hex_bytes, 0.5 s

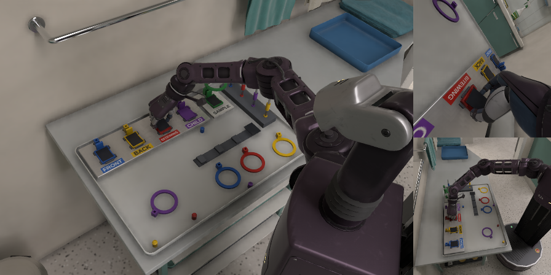R -84 887 818, -9 98 20, -78 6 -62, 21, tips 12 16 104, 12 62 105, 5 37 60, -8 34 53, -18 33 48. Base. Camera 1684, 5 76 65, 100 -7 0

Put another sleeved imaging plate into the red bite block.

82281D8027D4807807EDD800800800800800800800800800800800800800800800800800800
